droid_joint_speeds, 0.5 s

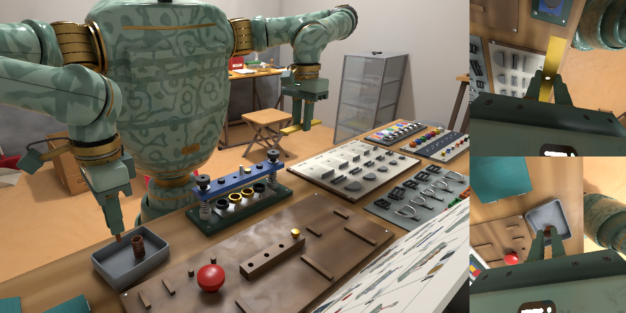R joints 122 64 -122 122 -115 88 -59, 420 -299 897, -1 0 -100, -100 2 1, 13. L joints 113 52 -101 130 126 -101 16, 395 199 946, 1 0 -100, -100 3 -1, 23. Torso joints 265. Base. Camera 857 -382 1199, -71 55 -43, 62 78 -2

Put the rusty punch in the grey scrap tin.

[-0.01, 0.03, -0.02, -0.01, -0.02, -0.02, -0.02, 1.00, -0.02, 0.00, 0.04, 0.01, 0.02, -0.04, 0.02, 1.00, -0.004, 0.000, 0.000, 0.000]
